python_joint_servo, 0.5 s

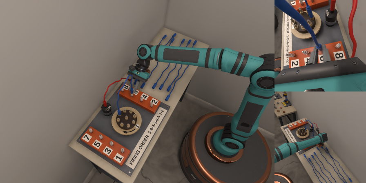R joints 17 7 103 42 72 79, 736 -61 103, 23 60 -77, 93 -36 0, 16. Camera 625 523 1014, 8 -53 -84, -98 -17 2
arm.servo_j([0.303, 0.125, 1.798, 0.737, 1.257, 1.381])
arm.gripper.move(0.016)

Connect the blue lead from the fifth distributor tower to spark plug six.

arm.servo_j([0.299, 0.133, 1.814, 0.741, 1.237, 1.368])
arm.gripper.move(0.000)
